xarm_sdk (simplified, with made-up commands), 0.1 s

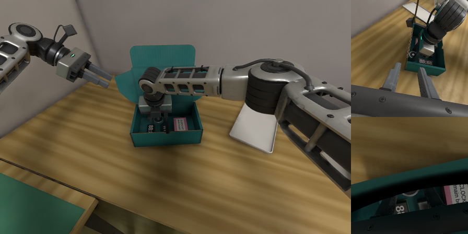R 547 37 841, 26 0 -97, 0 -100 0, 50. L 572 198 1007, 3 -79 -62, -100 0 -4, 36. Base. Head -4 43. Camera 123 -6 1241, 73 -5 -68, -7 -100 0
right.set_servo_cartesian([546.9, 37.0, 840.6, 180.0, -15.1, 0.1])
right.set_gripper_position(386)
left.set_servo_cartesian([571.8, 198.3, 1007.0, -176.5, -51.8, -92.6])
left.set_gripper_position(279)
base.move(0.0, 0.0, 0.0)
head.move(-3.9, 42.9)

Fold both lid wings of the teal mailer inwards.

right.set_servo_cartesian([544.8, 36.1, 857.6, 180.0, -15.1, 0.0])
